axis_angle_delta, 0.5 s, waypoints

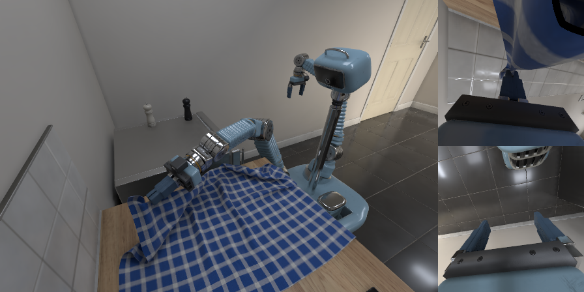R 424 -202 931, 0 0 -100, 0 100 0, 94. L -186 825 1026, -36 91 -20, -92 -38 -6, 2. Camera -575 806 1405, 77 -33 -55, -41 -91 -4

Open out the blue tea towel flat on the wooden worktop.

right position: 0.0 0.0 0.0; rotation: 0.94 -0.35 -0.02 0.1
left position: 10.8 2.5 0.0; rotation: -0.25 0.43 -0.87 12.7; gripper: 0.1
